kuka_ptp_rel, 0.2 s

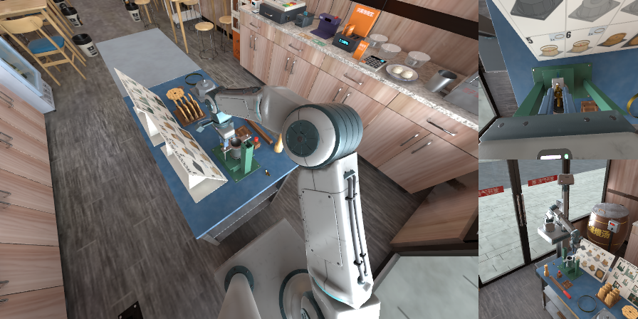R joints -65 46 28 78 -22 62 -85, 149 600 969, 0 0 -100, -2 100 0, 16. Torso joints 536. Base. Head 56 59. Camera -38 207 1533, 29 43 -85, 83 -56 0

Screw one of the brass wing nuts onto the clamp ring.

PTP_REL {A1 -0.18, A2 0.76, A3 -0.25, A4 0.47, A5 -0.37, A6 -1.16, A7 0.35}
GRIP(0.0)
